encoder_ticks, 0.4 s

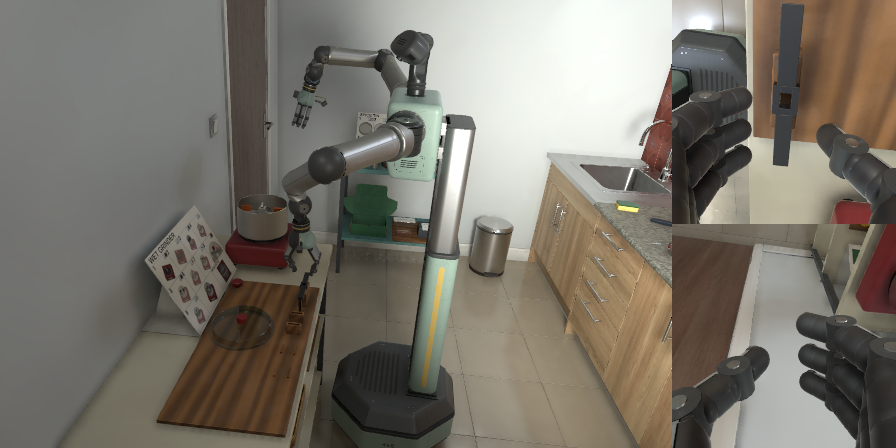R joints 140 62 -130 103 -76 17 22, 554 -393 467, 27 9 -96, -28 96 1, 19, tips 0 -19 145, 23 17 147, 0 18 147, -23 17 146. L joints 90 61 -123 120 -63 -12 -31, 364 313 146, -7 0 -100, 100 6 -7, 44, tips 0 32 145, 23 -30 147, 0 -30 147, -23 -30 147. Torso joints 874. Base. Camera 55 1762 1016, 13 -90 -43, -99 -16 5
3645,2751,574,3216,1189,2246,2298,19,0,-19,145,23,17,147,0,18,147,-23,17,146,3078,2745,648,3417,1330,1906,1693,44,0,32,145,23,-30,147,0,-30,147,-23,-30,147,874,0,0,2048

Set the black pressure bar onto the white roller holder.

3645,2751,574,3215,1189,2246,2298,19,0,-19,145,23,17,147,0,18,147,-23,17,146,3068,2742,647,3410,1340,1901,1690,44,0,32,145,23,-30,146,0,-30,147,-23,-30,147,874,0,0,2048
